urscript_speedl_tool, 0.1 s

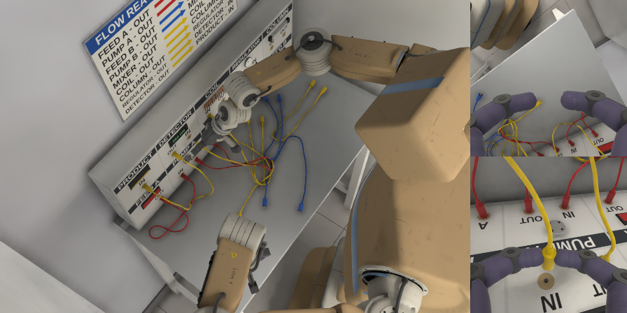R -207 1225 741, -50 86 8, -58 -27 -77, 7, tips 0 -12 130, 0 12 130. L -77 1158 362, -5 99 13, -94 0 -33, 22, tips 0 20 130, 0 -19 131. Base. Camera 1390, -7 86 50, 100 9 0

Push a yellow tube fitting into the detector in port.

speedl(in_tool([-0.066, -0.003, 0.005, 0.00, 0.06, -0.08]), a=5) # right
rq_move(255) # right
set_thumb([0.000, 0.000, 0.000]) # right
set_index([0.000, 0.000, 0.000]) # right
speedl(in_tool([0.000, 0.000, 0.000, 0.00, 0.00, 0.00]), a=5) # left
rq_move(210) # left
set_thumb([0.000, 0.000, 0.000]) # left
set_index([0.000, 0.000, 0.000]) # left
set_base([0.000, 0.000, 0.00])
